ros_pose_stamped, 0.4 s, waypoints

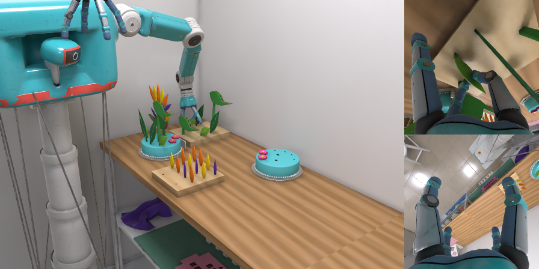R 418 21 604, 0 0 -100, 0 100 0, 126, tips 0 -73 123, 72 0 123, 0 72 123, -72 0 123. L -147 657 70, 21 -1 -98, 0 100 -1, 0, tips 0 6 122, 90 0 114, 0 -5 123, -91 0 113. Base. Camera 1392 -342 738, -76 53 -37, 57 82 -1
right_pose: {position: {x: 0.4181, y: 0.0213, z: 0.6040}, orientation: {x: 0.000, y: -1.000, z: 0.000, w: 0.000}}
right_gripper: {position: 0.1261}
right_thumb: {thumb_x: 0.0000, thumb_y: -0.0726, thumb_z: 0.1232}
right_index: {index_x: 0.0724, index_y: 0.0000, index_z: 0.1233}
right_middle: {middle_x: 0.0000, middle_y: 0.0724, middle_z: 0.1233}
right_ring: {ring_x: -0.0724, ring_y: 0.0000, ring_z: 0.1233}
left_pose: {position: {x: -0.1472, y: 0.6569, z: 0.0702}, orientation: {x: 0.002, y: 0.994, z: -0.003, w: 0.107}}
left_gripper: {position: 0.0000}
left_thumb: {thumb_x: 0.0000, thumb_y: 0.0060, thumb_z: 0.1224}
left_index: {index_x: 0.0900, index_y: 0.0000, index_z: 0.1139}
left_middle: {middle_x: 0.0000, middle_y: -0.0053, middle_z: 0.1226}
left_ring: {ring_x: -0.0912, ring_y: 0.0000, ring_z: 0.1127}
base: {forward: 0.0000, left: 0.0000, turn_left: 0.000}

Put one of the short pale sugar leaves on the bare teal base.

right_pose: {position: {x: 0.4183, y: 0.0211, z: 0.6040}, orientation: {x: 0.000, y: -1.000, z: 0.000, w: 0.000}}
right_thumb: {thumb_x: 0.0000, thumb_y: -0.0725, thumb_z: 0.1232}
right_middle: {middle_x: 0.0000, middle_y: 0.0723, middle_z: 0.1233}
left_pose: {position: {x: -0.1462, y: 0.6582, z: 0.1020}, orientation: {x: 0.002, y: 0.994, z: -0.003, w: 0.108}}
left_thumb: {thumb_x: 0.0000, thumb_y: -0.0124, thumb_z: 0.1093}
left_index: {index_x: 0.0852, index_y: 0.0000, index_z: 0.1173}
left_middle: {middle_x: 0.0000, middle_y: 0.0207, middle_z: 0.1016}
left_ring: {ring_x: -0.0838, ring_y: 0.0000, ring_z: 0.1179}
base: {forward: -0.0002, left: 0.0000, turn_left: -0.001}
